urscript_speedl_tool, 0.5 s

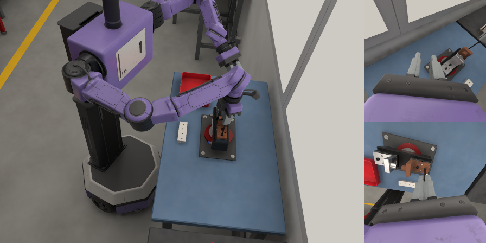R 228 909 783, 0 100 0, 30 0 -95, 4. L 306 900 1025, 53 58 -62, -76 0 -65, 26. Base. Camera 1980, 5 76 64, 100 -7 0

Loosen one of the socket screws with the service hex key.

speedl(in_tool([0.001, -0.004, 0.000, -0.01, 0.00, 2.22]), a=5) # right
rq_move(254) # right
speedl(in_tool([0.000, 0.000, 0.000, 0.00, 0.00, 0.00]), a=5) # left
rq_move(185) # left
set_base([0.000, 0.000, 0.000])
